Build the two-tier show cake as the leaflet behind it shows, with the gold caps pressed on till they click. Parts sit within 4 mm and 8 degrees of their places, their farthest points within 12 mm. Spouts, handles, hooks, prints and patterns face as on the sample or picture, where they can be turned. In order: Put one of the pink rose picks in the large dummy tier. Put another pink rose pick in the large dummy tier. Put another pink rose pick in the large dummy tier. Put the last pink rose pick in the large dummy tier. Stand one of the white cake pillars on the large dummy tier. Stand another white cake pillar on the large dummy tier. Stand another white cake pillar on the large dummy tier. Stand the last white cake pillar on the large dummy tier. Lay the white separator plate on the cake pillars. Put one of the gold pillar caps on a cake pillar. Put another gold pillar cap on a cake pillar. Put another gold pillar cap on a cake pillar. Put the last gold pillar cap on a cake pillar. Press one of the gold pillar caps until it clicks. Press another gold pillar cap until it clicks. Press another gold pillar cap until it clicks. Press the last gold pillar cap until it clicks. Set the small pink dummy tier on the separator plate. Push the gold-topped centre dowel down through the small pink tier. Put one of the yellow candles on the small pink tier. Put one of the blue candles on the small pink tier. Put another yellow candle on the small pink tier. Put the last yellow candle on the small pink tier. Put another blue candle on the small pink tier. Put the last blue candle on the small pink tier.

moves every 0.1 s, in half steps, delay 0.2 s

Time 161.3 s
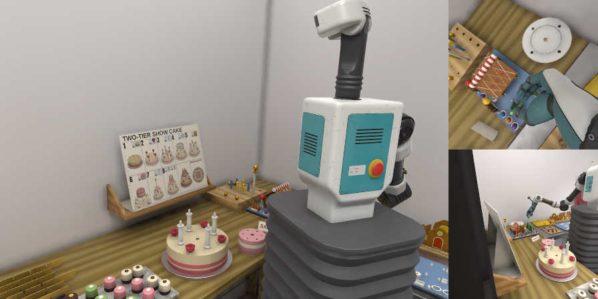C514 R607630615426562475524560576019t515530624i524564625m506564625r490540566l479539560e654602525

R531512509486538508500
R531512509486540508500
R531510509486540508500
R530512507486540508500
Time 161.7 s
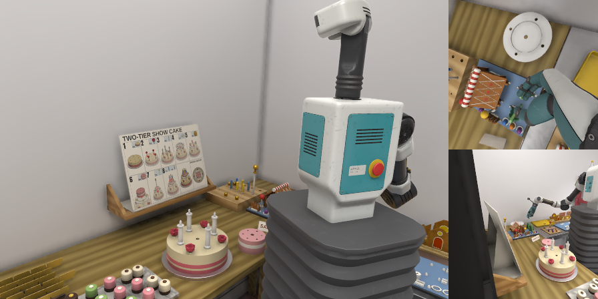C514 R613633618418556488538569562019t515530624i524564625m506564625r490540566l479539560e657601524

R529514508486540508500
R529514508486540508500
R529514508486540508500
R529516508488540507500
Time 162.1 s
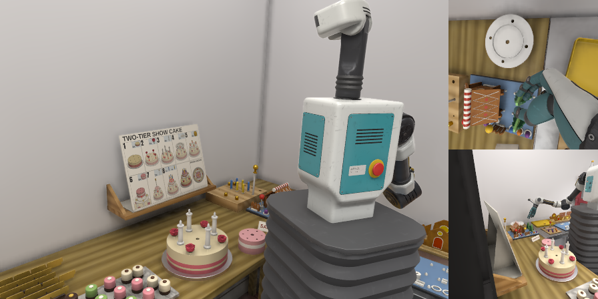C514 R619635621414551507549577542019t515530624i524564625m506564625r490540566l479539560e660601522

R527518509488540507500
R524518509489540509500
R524518509489540509500
R523520507489540509500
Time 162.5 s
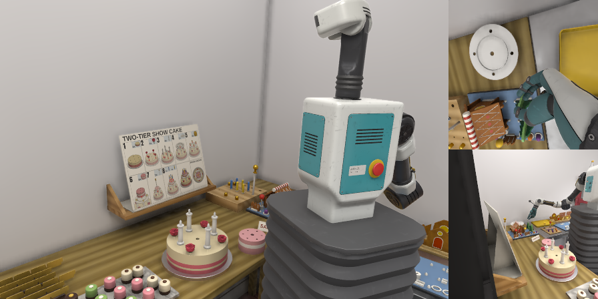C514 R623638624415548523552582524019t515530624i524564625m506564625r490540566l479539560e661601522

R521522508489540509500
R517524508490540511500
R514524508492540510500
R511526507492540510500
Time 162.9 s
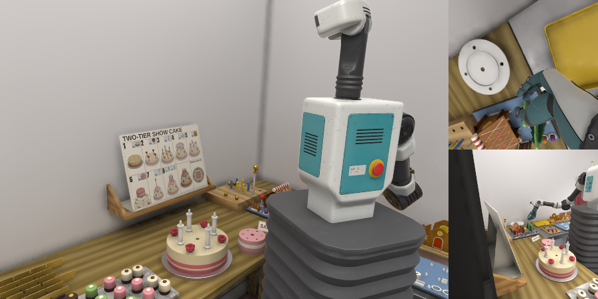C514 R628643628421545543550586502019t515530624i524564625m506564625r490540566l479539560e659602521

R511528507491540508500
R509528506490540511500
R506530506493540511500
R503530505493540511500
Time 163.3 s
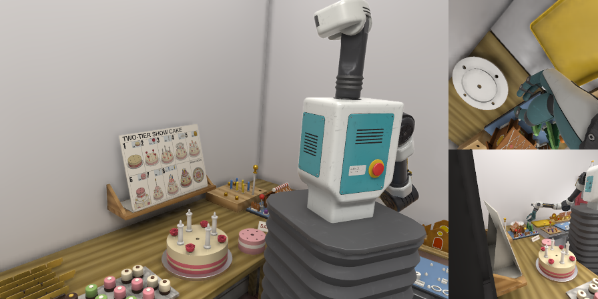C514 R630648630430543557544589486019t515530624i524564625m506564625r490540566l479539560e656604521

R499532503493540511500
R498526504493540511500
R497528502494538509500
R498526504494530506500
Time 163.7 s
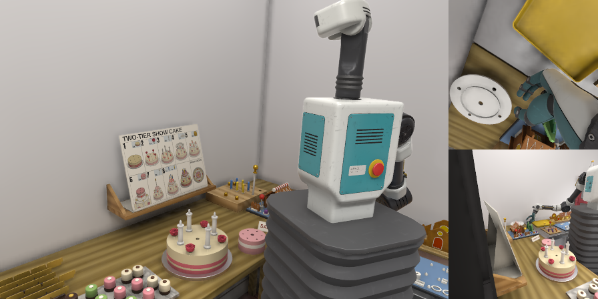C514 R631654633444542571532590471019t515530624i524564625m506564625r490540566l479539560e651606521

R497526502498518504500
R498516501499508503500
hold
hold
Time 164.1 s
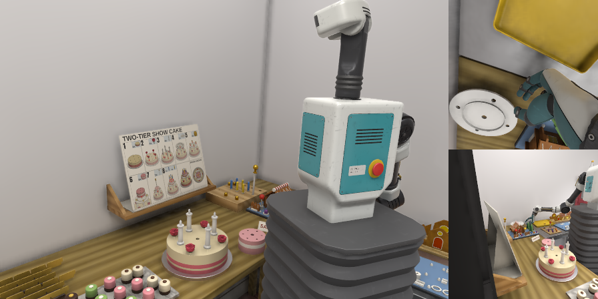C514 R631659635457543579520590463019t515530624i524564625m506564625r490540566l479539560e646608522

hold
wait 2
R502494496
R504494495
hold
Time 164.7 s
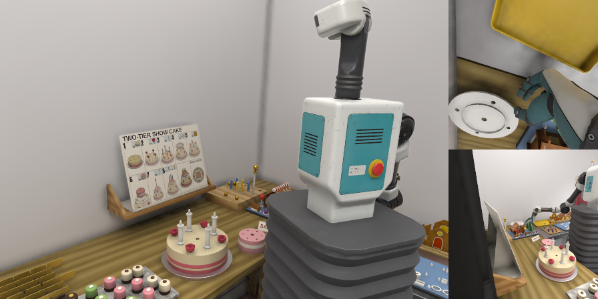C514 R631660635457542580520591462019t515530624i524564625m506564625r490540566l479539560e645608522

hold
hold
R497502507
R492506517
R487506524
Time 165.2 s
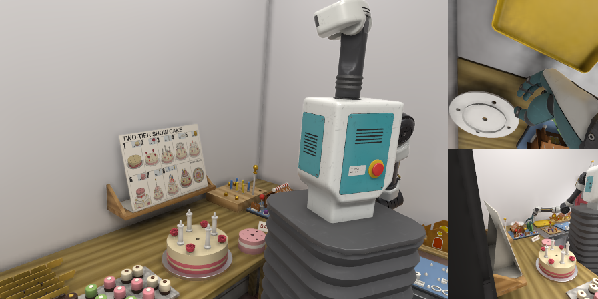C514 R631660635457542580520591462019t515530624i524564625m506564625r490540566l479539560e645608523

R487504524
R489500523
R490498522
R490498522
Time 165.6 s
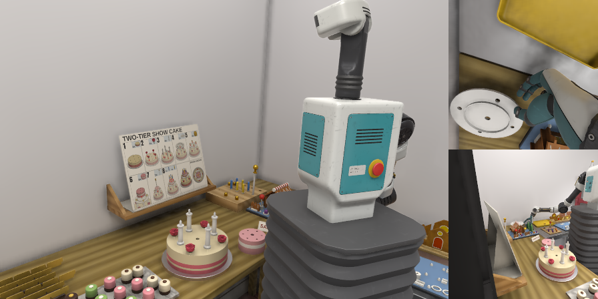C514 R629662640457542580520591462019t515530624i524564625m506564625r490540566l479539560e641606527

R490498522
R494498513
hold
hold
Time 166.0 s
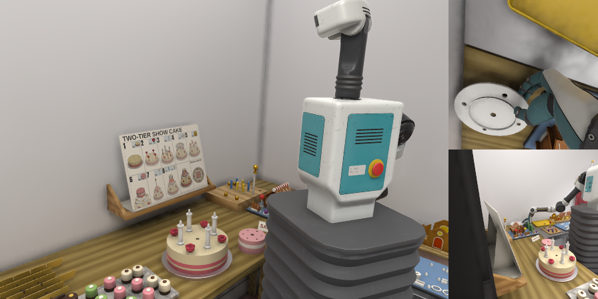C514 R627662646457542580520591462019t515530624i524564625m506564625r490540566l479539560e635602535

hold
Rt500505500i500496500m500495500
hold
Ri500496500m500495500
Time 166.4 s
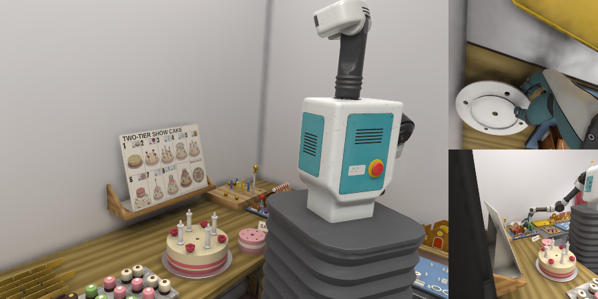C514 R627662646457542580520591462019t515530624i524564625m506564625r490540566l479539560e635602535

Rt500504500i500496500m500495500
Rt500504500i500496500m500495500
Ri500496500m500495500
Rt500504500i500495500m500500499
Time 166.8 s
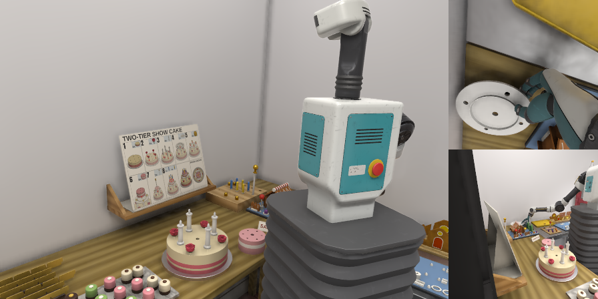C514 R627662646457542580520591462009t515535624i524559625m506559625r490540566l479539560e635602535

Rt500499500i500495500
Rt500501499i499499499m500498499
Rt502523490i497489495m499487495r500500498l500500499
Rt506544474i495480489m498477488r500500497l500500497
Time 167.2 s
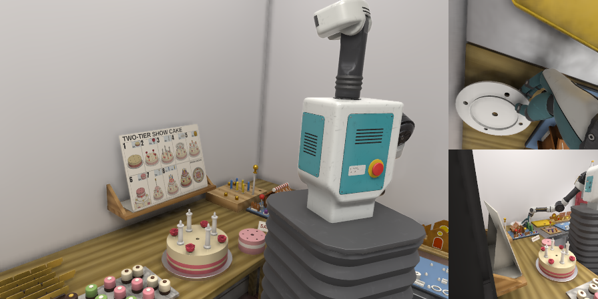C514 R627662646457542580520591462004t515537625i525556626m506557625r490540566l479539560e635602535

Rt510553459i494473484m497472481l501500497
Rt510551461i494473484r500500497
Ri494472484m497472480r500500497l501501498
Rt509548462i494472483l500500498
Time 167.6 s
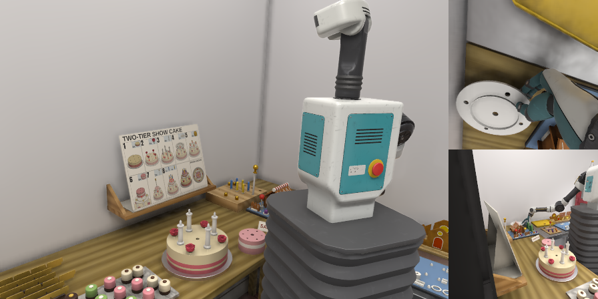C514 R627662646457542580520591463000t515541623i523555625m507554625r490540564l479539557e635602535

Rr500500497l500500498
Rr500500497l500500498
R502494492502500499500
R503482489509502504500t509548463m497471479r500501497l500501498
R503468486520502509500
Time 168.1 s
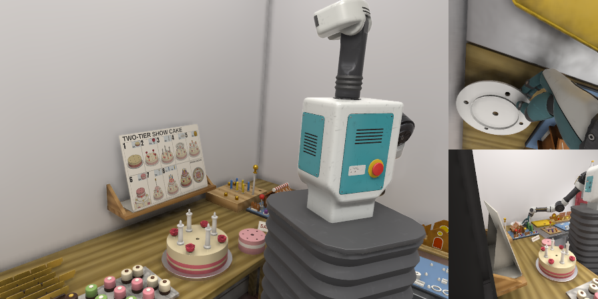C514 R627662646457542580520591463000t515541623i523555625m506554625r490540559l479540554e635602535

R504458483527500514500
R503456482532500513500r499501499l500501499
R502460480532498511500t508549462m497474482l500501499
R502464480533498508500
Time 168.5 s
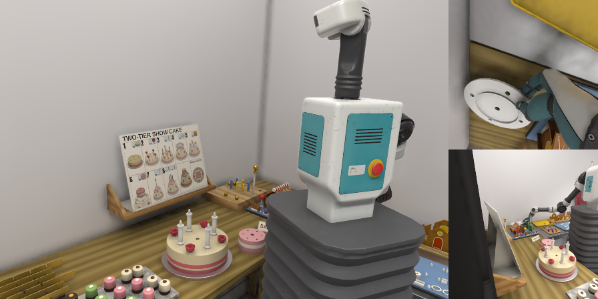C514 R627657645455529584514596474000t517540623i523554625m506552624r491541557l479541552e642607526

R502466480532498506500t507550461i494473484m498477484r500501499
R502470480529500506500
R501478486520500502500
R501490490510500501500
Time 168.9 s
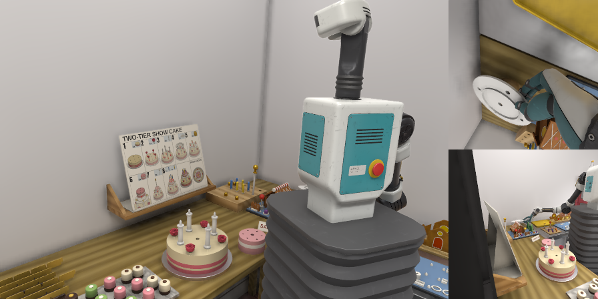C514 R627649642453510588509599494000t517540623i523554625m506551623r490542556l478542551e649609517

hold
hold
Rt500549462i494471482m498480485
Rm498482487
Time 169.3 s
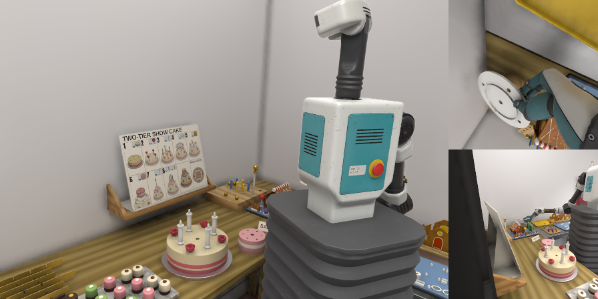C514 R628648641453504588508600500000t522541623i523555625m506549623r490542556l478542551e650610515

hold
R500484496503496498500t497547463i494469481
R499466494505492497500m498483487
R496442486507486493500
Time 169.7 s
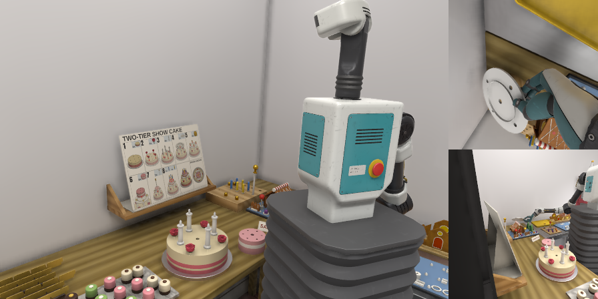C514 R628648641453504588508600500000t524542622i523556625m506547622r490542556l478542551e650610515

R489424474511480491500t496547463m498484488
R478420457512474488500
R466428441513472487500t495547463
R457442426513472487500
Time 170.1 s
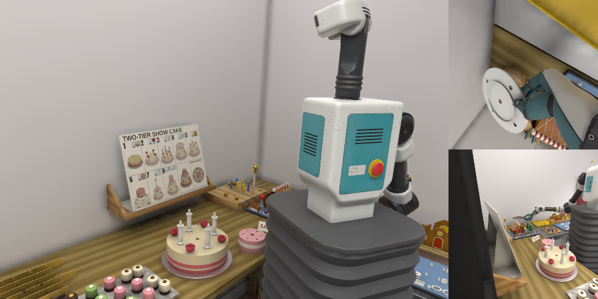C514 R626639639446502584511599504000t524542622i523556625m506547622r490542556l478542551e655608513

R451454420514472489500
R449464417514472489500
R449470417514472489500
R447476413514472489500t495547463m498485489
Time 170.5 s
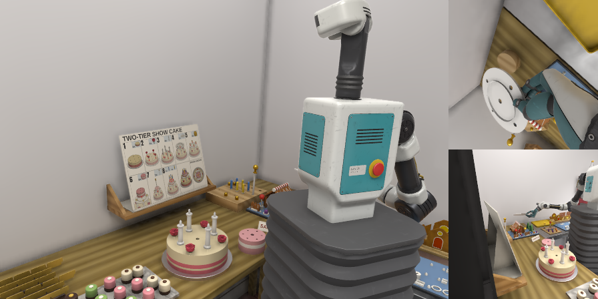C514 R618628627432501573517597515000t524542623i523556625m506547622r490542556l478542551e665606505

R447480413514472489500
R447484413513472487500
R446484411513472487500
R444486412513472487500
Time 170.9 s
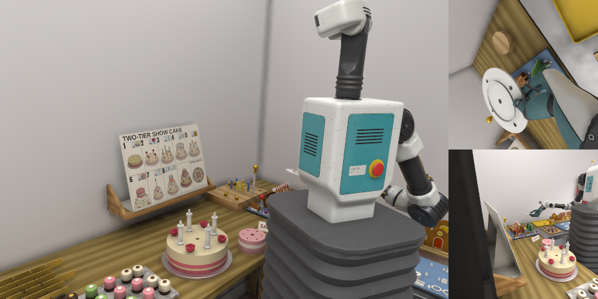C514 R606623609419501558521594528000t524542623i523556625m506547622r490542556l478542551e670605493

R444488412514472489500
R445490414513472490500i493469481m498486490
R448492419513474490500
R456494433511478491500
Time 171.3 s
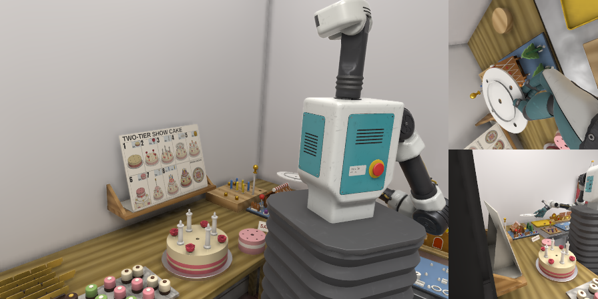C514 R597621594411503545523590538000t524542623i523556625m506547622r490542556l478542551e668607486

R466498445509482492500i493470482
R479498466504488495500
R491498482
hold
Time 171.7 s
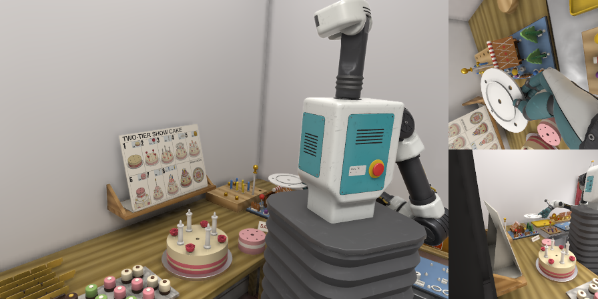C514 R588620580405507530522585548000t524542623i524556625m506547622r490542556l478542551e661611476

R501500497
Rm498486491
hold
hold
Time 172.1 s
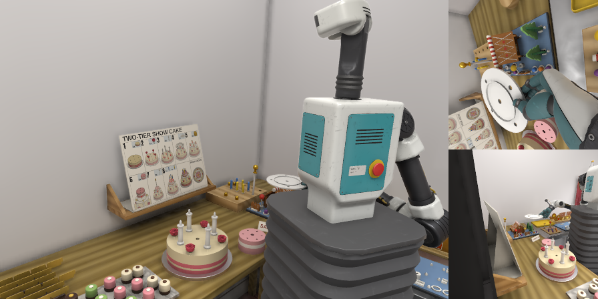C514 R587620579405507529521585548000t524542623i524556625m506547622r490542556l478542551e661611476

hold
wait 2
B500500501
R500500496 B498503508
B496508520
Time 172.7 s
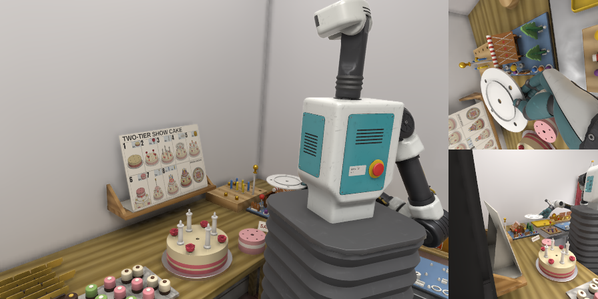C514 R587620579405507529521585548000t524542623i524556625m506547623r490542556l478542551e661611476

B493513534
R496498493503500501500 B490517547
B487521558
B484525568
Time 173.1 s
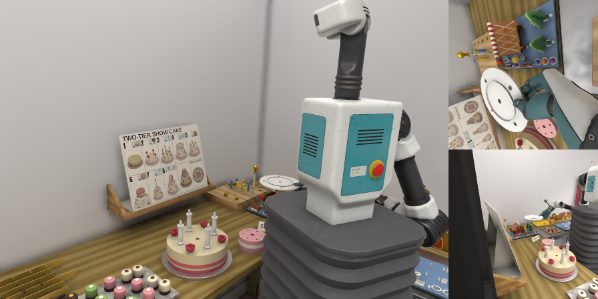C514 R577620576403507523518585549000t524542623i524556625m506547623r490542556l478542551e657612477

B483527575
B482529579
B482529580
B481529580
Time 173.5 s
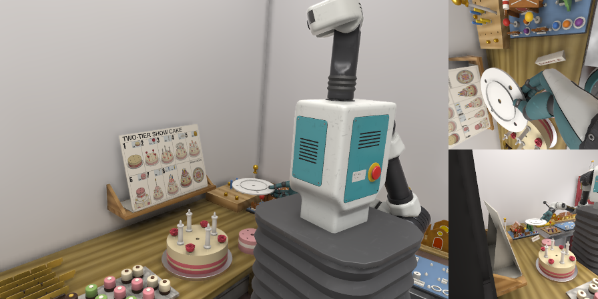C514 R548620563400507503508585553000t524542623i524556625m506547623r490542556l478542551e647612482

B482527576
B484525569
B487522561
B488518552
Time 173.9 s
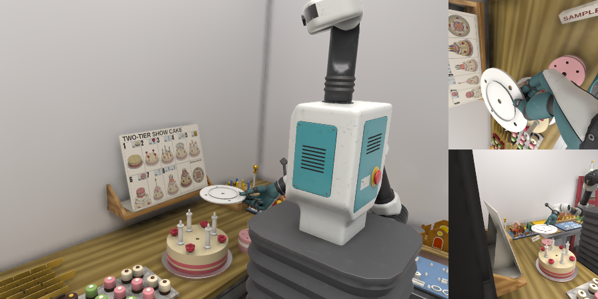C514 R520620542402507481496585553000t524542623i524556625m506547623r490542556l478542551e634611485

B489513540
B493509524
B498505510
hold
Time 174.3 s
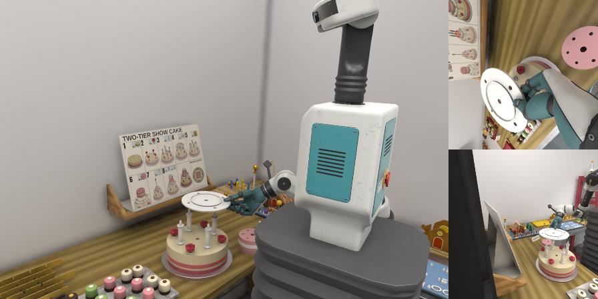C514 R507620527405507468489585552000t524542623i524556625m506547623r490542556l478542551e621614483

hold
hold
hold
hold
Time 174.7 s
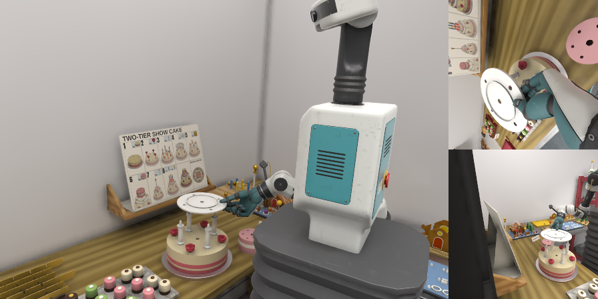C514 R505620526406507467488585552000t524542623i524556625m506547623r490542556l478542551e619614482

hold
hold
R496502493
hold
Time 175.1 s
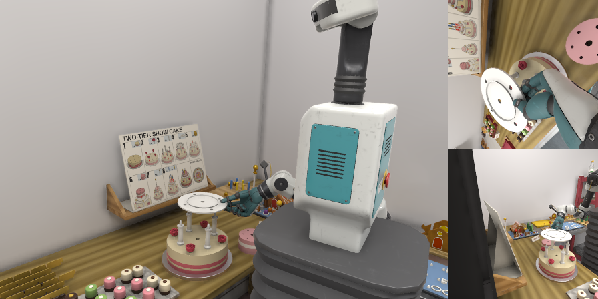C514 R505619526406507467488585552000t524542623i524556625m506547623r490542556l478542551e619615481

hold
hold
R494510490500496500500
R487522487499490498500
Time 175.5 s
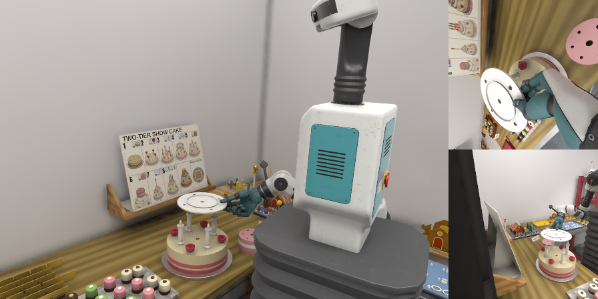C514 R505620526406507467488585552000t524542623i524556625m506547623r490542556l478542551e619615481

R483532484498488497500
R483534484498488497500
R489534486
R494532490
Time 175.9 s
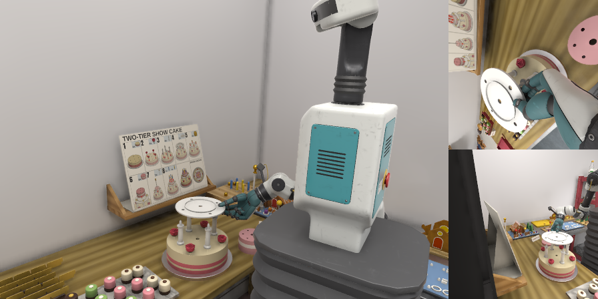C514 R502624524408508461487586550000t524542623i524556625m506548623r490542556l478542551e616616481

R496520490
hold
hold
hold
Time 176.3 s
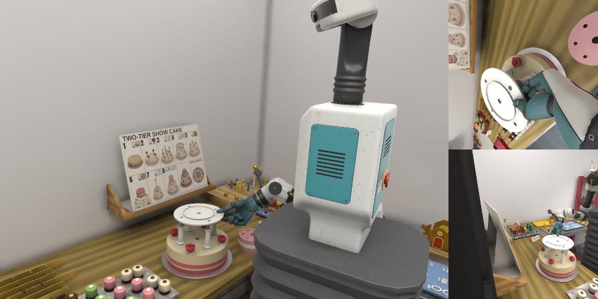C514 R502628523409509460487586550000t524542623i524556625m506548623r490542556l478542551e615616479

hold
hold
R496502493
R493502493
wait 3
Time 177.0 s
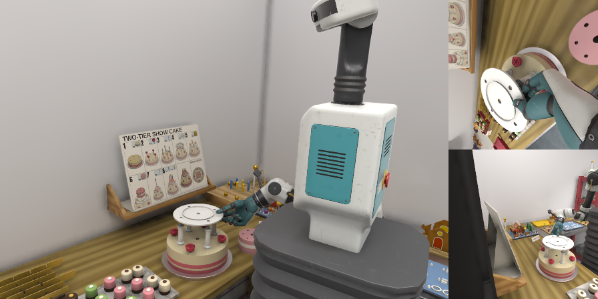C514 R501629523409508460486586550000t524542623i524556625m506548623r490542556l478542551e614617479

R501508494502498499500
R501516494504498500500
R501522494
R500522493
R499522494
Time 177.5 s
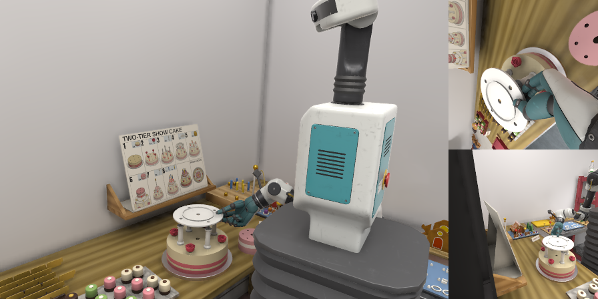C514 R502630523409510460487585551000t524542623i524556625m506548623r490542556l478542551e614617478

R499522494
R500516496
hold
hold
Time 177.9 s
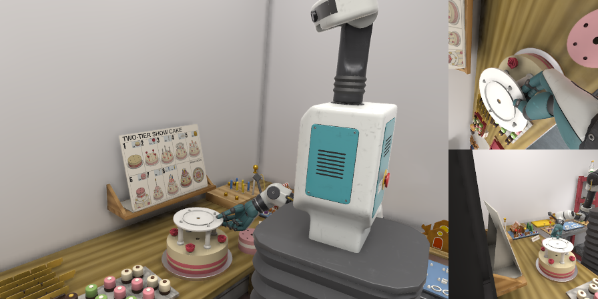C514 R502634523409510460486585551000t523542622i524556625m506548623r490542556l478542551e614617477

hold
R499502494500500496500t496528485i497483493m499493496
R499502494498500492500t500501500i500499500m500499500
Rt500498500i500502500m500502500
R499502494t499496500i499504500m500504500
